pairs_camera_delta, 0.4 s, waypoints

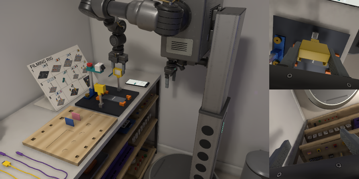R 247 -47 1493, 2 88 48, -51 42 -75, 110. L -100 -116 1354, -3 81 58, 91 26 -33, 58. Base. Camera 703, -2 -88 -48

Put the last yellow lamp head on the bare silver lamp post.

R: position x=+0 y=+0 z=+0 | L: position x=-4 y=-3 z=+7 rotation rx=-0.1 ry=+0.0 rz=+0.0 grip=-10 | base forward=+0 left=+0 turn_left=+0.0
